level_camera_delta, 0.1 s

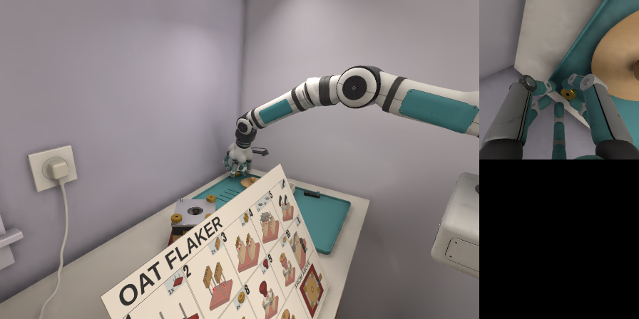R 4 447 1048, -15 91 39, -79 13 -60, 32, tips 0 -23 145, 24 -11 146, 14 24 146, -12 16 144, -21 -7 145. Base. Camera 1259, 1 36 93, 100 -4 0

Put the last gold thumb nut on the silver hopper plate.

R499488499500499500497t500500500i497504499m500495499r500500500l500500500 B500500500
